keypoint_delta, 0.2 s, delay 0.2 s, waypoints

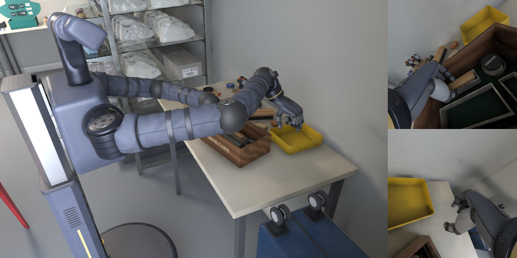R 323 581 893, 0 100 0, 91 0 -42, 30, tips 15 16 124, 15 78 126, 6 44 74, -10 40 66, -22 39 60. L 132 678 1043, 7 99 8, -80 10 -59, 13, tips 15 -28 124, 16 -68 125, 6 -45 62, -10 -42 56, -22 -41 51. Base. Camera 727, -3 53 84, 100 6 0

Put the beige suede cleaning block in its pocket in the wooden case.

R500500500496500502504500498t500500500m500500500r500500500l500500500 L500491500504500503497501497t500500500m500500500r500501501l501501501
